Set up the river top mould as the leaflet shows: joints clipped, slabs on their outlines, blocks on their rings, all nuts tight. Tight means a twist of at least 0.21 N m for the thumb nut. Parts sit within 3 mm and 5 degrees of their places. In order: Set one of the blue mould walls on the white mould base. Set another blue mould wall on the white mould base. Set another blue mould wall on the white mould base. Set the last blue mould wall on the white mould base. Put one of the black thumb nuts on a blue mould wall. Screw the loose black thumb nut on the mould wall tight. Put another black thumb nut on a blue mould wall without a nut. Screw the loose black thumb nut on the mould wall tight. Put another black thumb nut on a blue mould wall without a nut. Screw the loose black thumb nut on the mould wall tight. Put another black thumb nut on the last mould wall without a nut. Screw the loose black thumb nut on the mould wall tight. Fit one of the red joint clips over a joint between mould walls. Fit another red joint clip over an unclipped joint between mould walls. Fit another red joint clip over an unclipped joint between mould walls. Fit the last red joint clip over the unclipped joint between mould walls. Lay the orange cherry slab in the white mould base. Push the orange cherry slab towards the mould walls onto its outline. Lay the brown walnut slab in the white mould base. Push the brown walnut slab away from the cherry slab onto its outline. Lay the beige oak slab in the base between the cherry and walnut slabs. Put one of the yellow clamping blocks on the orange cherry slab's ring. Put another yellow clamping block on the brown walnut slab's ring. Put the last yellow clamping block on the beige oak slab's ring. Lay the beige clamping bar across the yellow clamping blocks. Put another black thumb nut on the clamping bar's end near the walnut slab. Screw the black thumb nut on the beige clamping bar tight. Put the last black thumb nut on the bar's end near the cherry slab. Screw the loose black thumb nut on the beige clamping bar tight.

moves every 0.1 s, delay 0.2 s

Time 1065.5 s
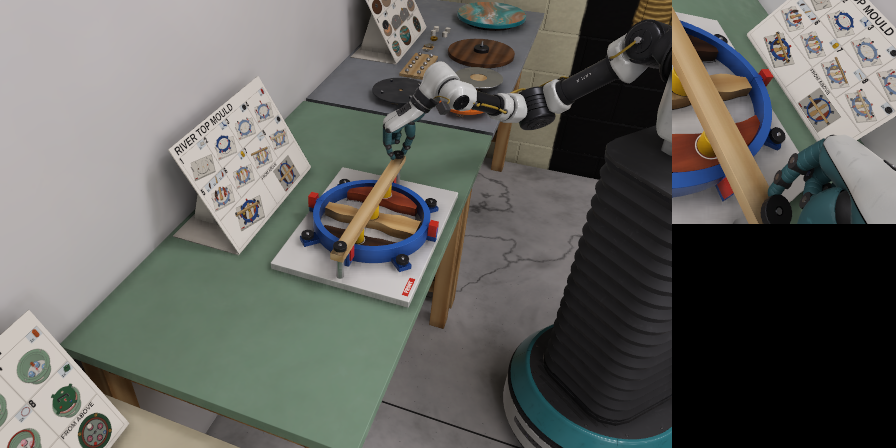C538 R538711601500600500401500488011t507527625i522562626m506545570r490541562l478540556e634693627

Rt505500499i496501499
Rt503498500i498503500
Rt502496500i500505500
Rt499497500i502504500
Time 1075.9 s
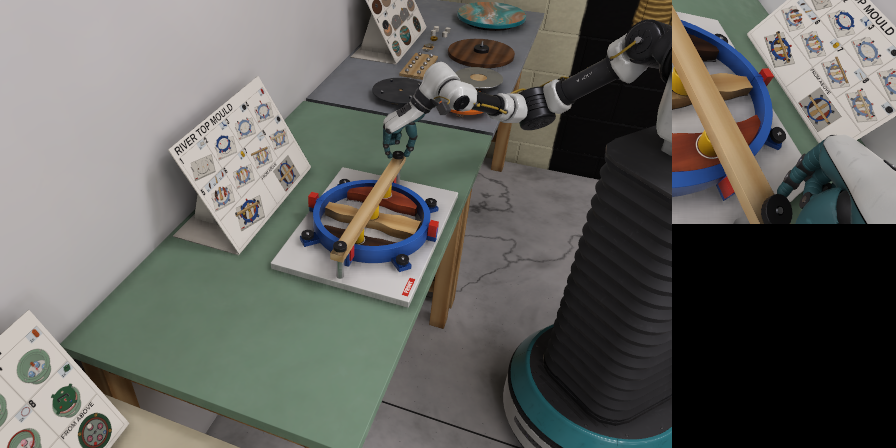C538 R538711601500600500401500488019t514522624i516568625m506545570r490541562l478540556e634693627

Rt490509500i509492500
Rt499510500i501491499
Rt507512499i494488497
Rt510512498i492487496
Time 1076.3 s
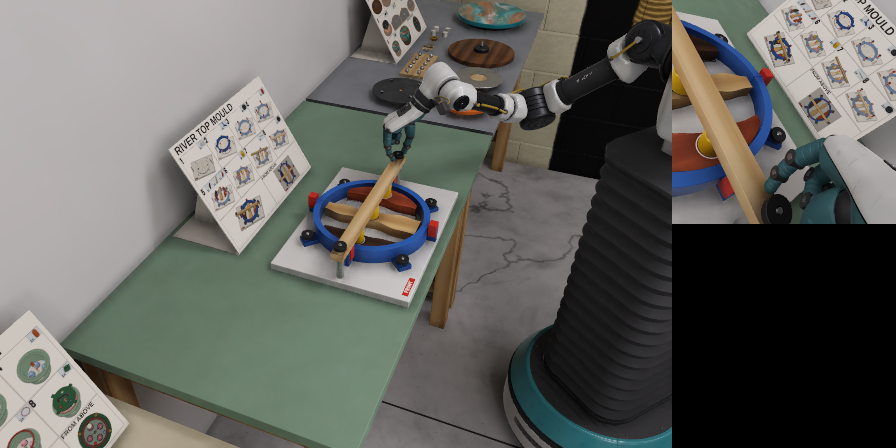C538 R538711601500600500401500488008t498529624i532561625m506545570r490541562l478540556e634693627

Rt511508499i494491497
Rt511507499
Rt512507499i495492497
Rt512508498i493492496
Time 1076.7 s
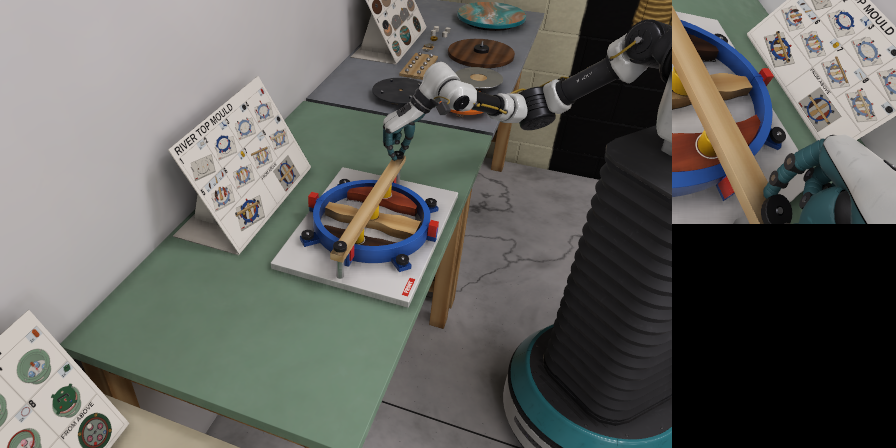C538 R538711601500600500401500488004t501532624i528558625m506545570r490541562l478540556e634693627

Rt513509498
Rt513510497i493491496
Rt512512497i494489496
Rt512513496i495489496
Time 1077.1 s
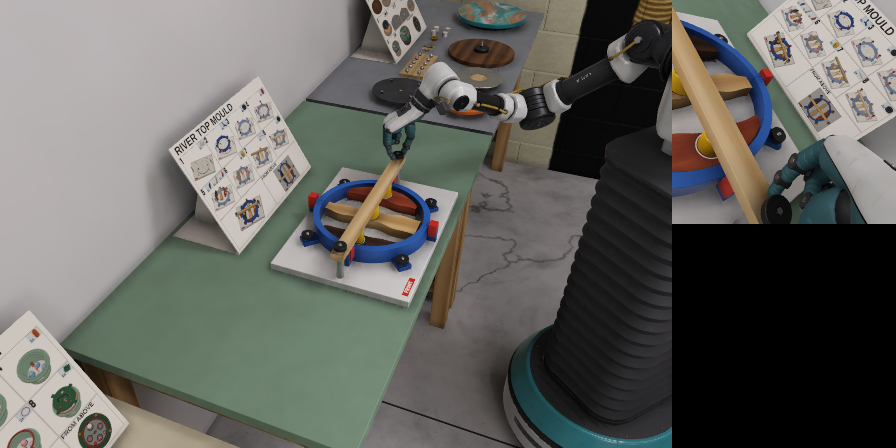C538 R538711601500600500401500488010t506528624i523561626m506545570r490541562l478540556e634693627

hold
Rt504500499i498502500
Rt502497500i499504500
Rt500497500i500504500
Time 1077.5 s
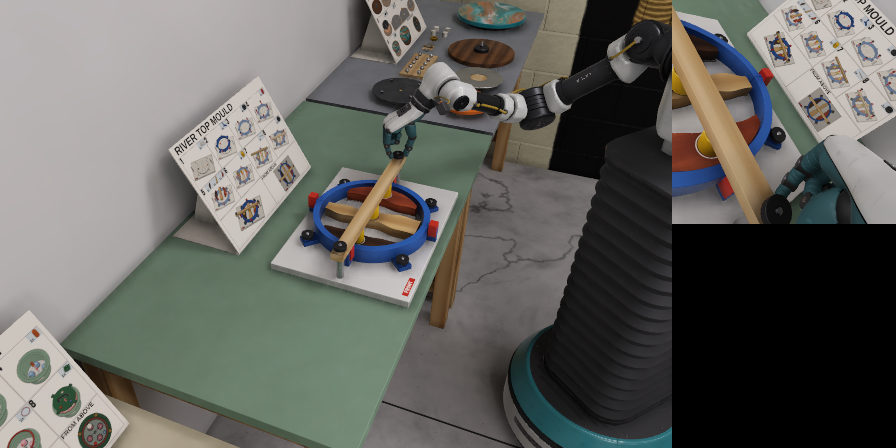C538 R538711602500600500401500488015t514525624i516564626m506545570r490541562l478540556e634693627

Rt495498500i505502500
Rt489502500i511499500
Rt485506500i514494500
Rt487508500i512493500
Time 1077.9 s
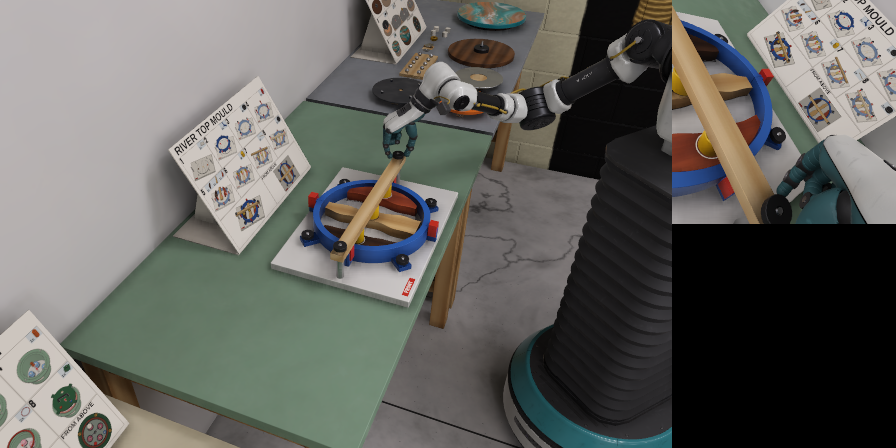C538 R538711601500600500401500488019t512522624i519568626m506545570r490541562l478540556e634693627

Rt495509499i504492499
Rt505511499i497489498
Rt510513498i493487496
Rt512508500
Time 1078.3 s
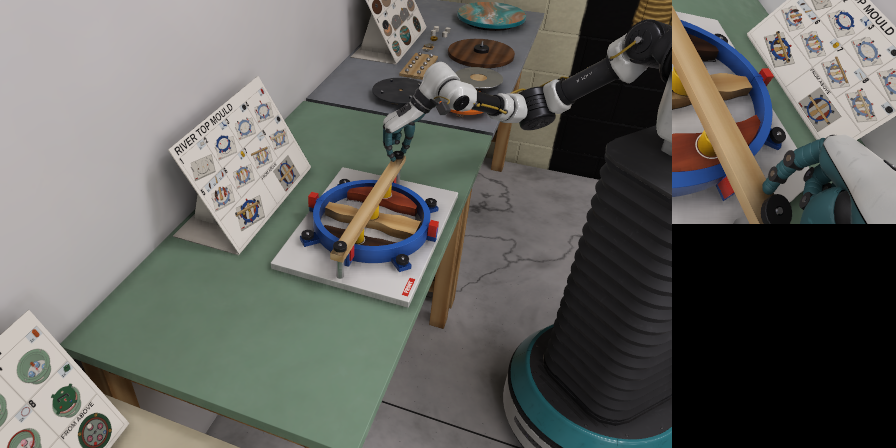C538 R538711601500600500401500488004t499532624i531558625m506545570r490541562l478540556e634693627

Ri494491497
Rt511508499i493491496
Rt512508498i493491496
Rt513509498i493491496
